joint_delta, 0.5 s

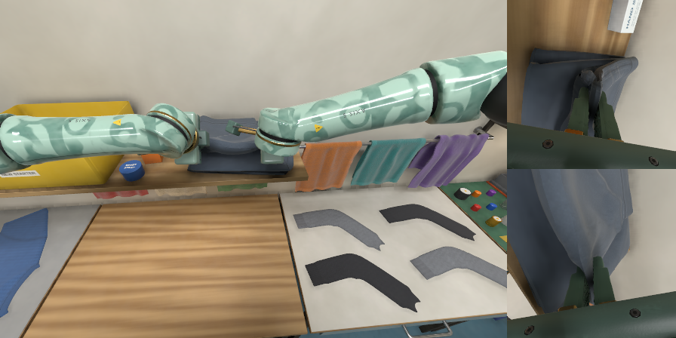R joints 110 17 -115 104 -153 79 -11, 553 -36 523, 77 4 -64, 64 2 77, 7. L joints 94 39 -96 114 67 -91 23, 552 149 523, 77 2 -63, 63 2 77, 8. Torso joints 538. Base. Head 0 42. Camera 103 0 832, 74 0 -67, 0 -100 0

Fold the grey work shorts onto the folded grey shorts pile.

R497504497529500514512497 L505506482527514491525497 T499 B500500500
